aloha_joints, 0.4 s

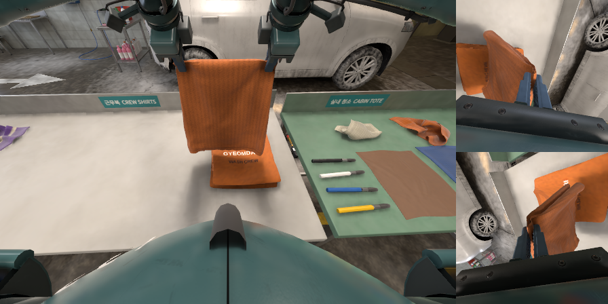R joints 116 30 -92 95 -97 85 -26, 552 -107 1239, 54 0 -84, -84 0 -54, 7. L joints 115 32 -92 94 -96 85 -27, 556 120 1238, 53 0 -85, 85 0 53, 7. Torso joints 466. Base. Head 0 48. Camera 108 0 1392, 67 0 -74, 0 -100 0
[2.010, 0.556, -1.604, 1.641, -1.680, 1.483, -0.480, 0.07, 2.016, 0.531, -1.605, 1.650, -1.687, 1.481, -0.445, 0.07, 0.466, 0.000, 0.000, 0.000, 0.000, 0.837]

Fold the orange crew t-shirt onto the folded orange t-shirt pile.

[2.010, 0.557, -1.604, 1.641, -1.681, 1.483, -0.478, 0.04, 2.016, 0.530, -1.605, 1.650, -1.687, 1.481, -0.447, 0.04, 0.466, 0.004, -0.015, 0.006, -0.003, 0.836]
